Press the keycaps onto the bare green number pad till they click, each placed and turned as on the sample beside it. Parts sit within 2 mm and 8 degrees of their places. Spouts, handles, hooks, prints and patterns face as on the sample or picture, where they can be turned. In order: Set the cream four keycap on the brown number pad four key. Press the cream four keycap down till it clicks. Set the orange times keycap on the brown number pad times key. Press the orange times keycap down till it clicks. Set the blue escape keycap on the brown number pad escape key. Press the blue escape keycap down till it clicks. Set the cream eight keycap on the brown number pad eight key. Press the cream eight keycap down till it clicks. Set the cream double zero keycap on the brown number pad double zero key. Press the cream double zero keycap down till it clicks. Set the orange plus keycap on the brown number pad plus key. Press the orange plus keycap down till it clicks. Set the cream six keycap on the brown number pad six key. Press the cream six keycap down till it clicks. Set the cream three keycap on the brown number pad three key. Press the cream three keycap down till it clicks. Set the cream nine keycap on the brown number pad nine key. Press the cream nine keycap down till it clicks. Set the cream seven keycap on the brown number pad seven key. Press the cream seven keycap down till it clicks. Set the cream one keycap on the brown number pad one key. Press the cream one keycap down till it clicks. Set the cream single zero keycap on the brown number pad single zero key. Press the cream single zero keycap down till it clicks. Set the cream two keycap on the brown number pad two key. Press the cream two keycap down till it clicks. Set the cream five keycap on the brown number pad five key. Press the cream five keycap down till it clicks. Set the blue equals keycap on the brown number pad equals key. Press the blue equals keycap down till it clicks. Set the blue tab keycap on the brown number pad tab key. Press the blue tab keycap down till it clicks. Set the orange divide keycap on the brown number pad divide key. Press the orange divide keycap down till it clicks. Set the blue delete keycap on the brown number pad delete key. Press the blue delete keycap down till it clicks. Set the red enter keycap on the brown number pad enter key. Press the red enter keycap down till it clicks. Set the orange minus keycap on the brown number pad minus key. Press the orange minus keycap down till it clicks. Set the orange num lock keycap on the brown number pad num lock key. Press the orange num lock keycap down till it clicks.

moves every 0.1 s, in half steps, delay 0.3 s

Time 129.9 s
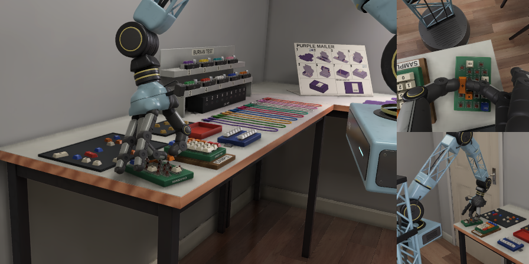C514 R483575493527593474430500428010t500482658i530610669m500515661r470616664e535420506

hold
hold
hold
hold
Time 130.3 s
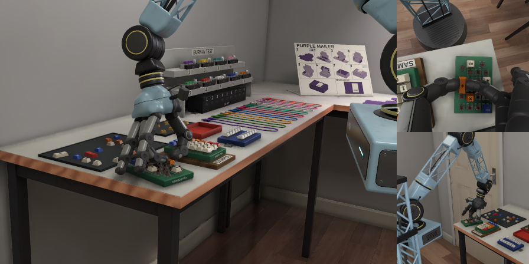C514 R483577493525593473430498428010t500482658i530610669m500515661r470616664e535421508

hold
hold
R500502498
hold
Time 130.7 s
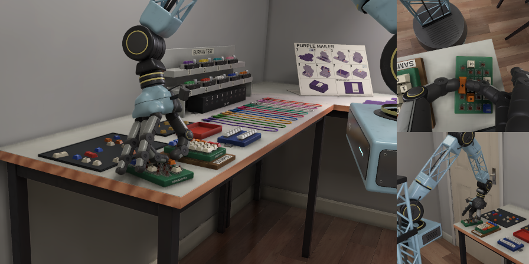C514 R483577493525593473430498428010t500482658i530610669m500515661r470616664e535421508

hold
hold
hold
hold
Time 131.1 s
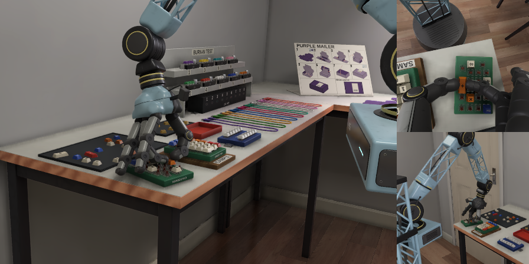C514 R483577493525593473430498428010t500482658i530610669m500515660r470616664e535421508

hold
hold
hold
R502500498
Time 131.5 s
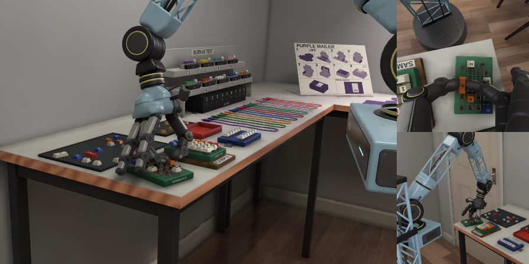C514 R483577493525593473430498428010t500482658i530610669m500515660r470616664e535421508

hold
Ri500501499
hold
hold
R500496500
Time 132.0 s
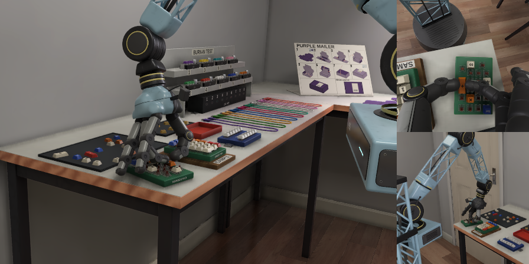C514 R483577492525593473430498428008t500482658i530610669m500514660r470616664e535421508

R500492500
R498488502
R498488502m500498499
R496490504
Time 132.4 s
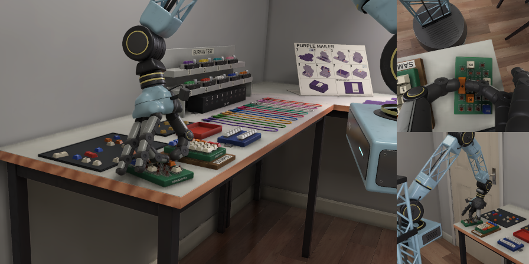C514 R483577492525593473430498428008t500482658i530610668m500513660r470616664e535421508

R496494504t500501500m500499500
Rt500502501i500514489m500499502r500508493
Rt500504501m500497502
Rt500505500m500496501r500507494
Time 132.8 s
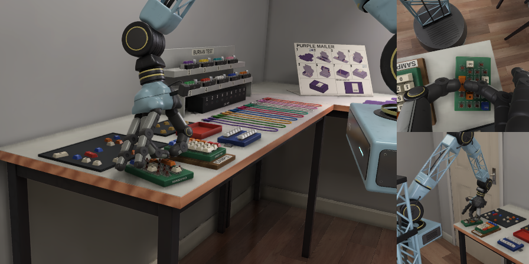C514 R483575493525593473430498428005t500483657i530610668m500511659r470616664e536420507

R500500498t500505500m500496500
R502502496502500498500t500502500m500499500
R502506494t500501499i500499501m500496498r500499501
R500510494502500498500t500501498i500496504r500496504
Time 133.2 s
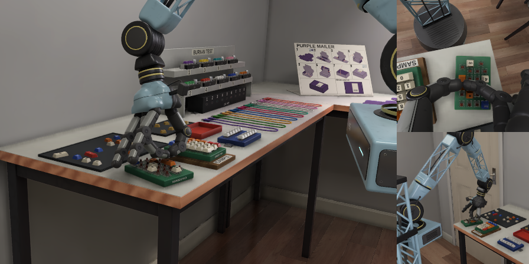C514 R482574493525593473430498428000t500488658i530624657m500508661r470625657e536420507

R500514498i500495505r500494505
R500514500t500502499i500493506r500495505
R500512500i500494505m500496498r500496503
R500512500t500503499i500495504m500494497r500495504
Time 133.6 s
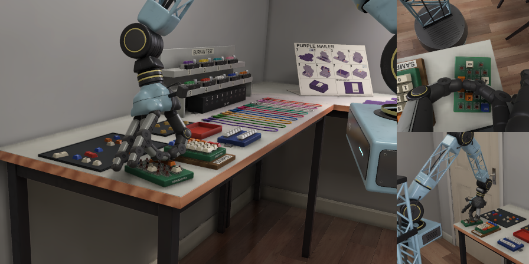C514 R482576492527593474430500428000t500488658i530621660m500508660r470621660e535421507

R500516500t500504499i500493505m500493497r500494505
Rt500504499i500493505m500493497r500496503
Ri500493505m500493497r500497502
Ri500493504r500497502
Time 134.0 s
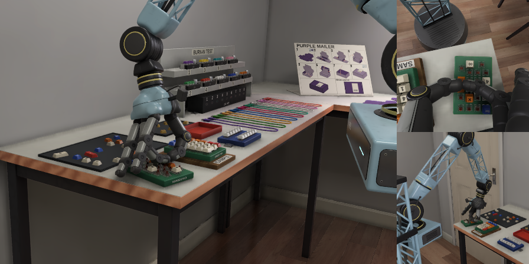C514 R482578492527593474430500428000t500489656i530615665m500507659r470614666e534421507

Rr500497502
R500506502i500499501
R498488504500504498500t500499501i500507496m500499500r500504497
R495472512500510498500t500493502i500513491m500508501r500512491
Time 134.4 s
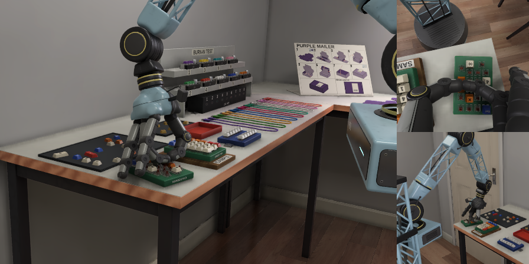C514 R482578492526593474430500428000t500489656i530605672m500507658r470609669e534421507

R486468527500522500500t500490502i500514489m500512501r500513489
R479478542500534500500t500492501r500509493
R477490548500538500500i500509492r500505496
R477496548500540500500i500505496
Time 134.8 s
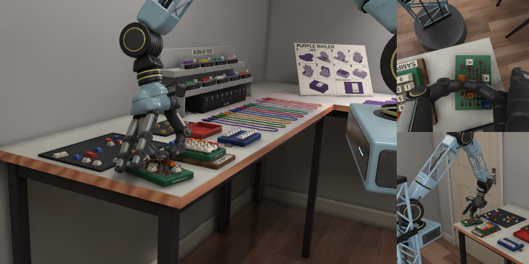C514 R482574494526593473427500432002t500485657i530614666m500511659r470616664e535420506

R477498546500540500500i500505496r500504496
R477500546500538500500t500499500i500504496
R477500546500538500500i500502498
R477498548500538500500i500503497
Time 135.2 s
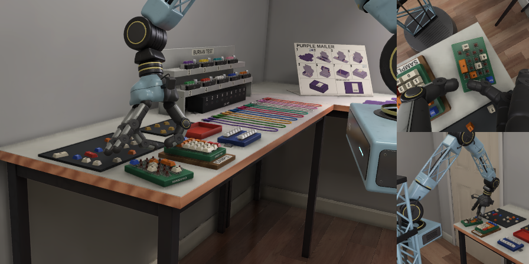C514 R476572504516593467410501457016t500479658i530623659m500519660r470623658e538420511

R477500546500538500500
R477500546500538500500
R477498546500538500500
R477498548500538500500
